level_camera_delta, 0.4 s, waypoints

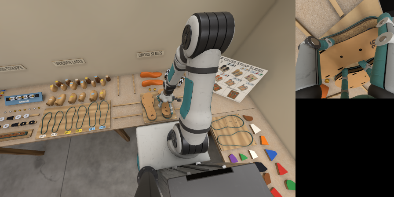R 141 804 416, 1 100 0, -99 1 -15, 83, tips 0 -53 147, 104 -33 137, 28 39 147, -28 39 147, -103 -33 137. Base. Camera 862, 0 87 49, 100 0 0

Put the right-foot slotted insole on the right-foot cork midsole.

R510509492500497499485t500503500i500500500m501497500r499498500l500500500 B500500500
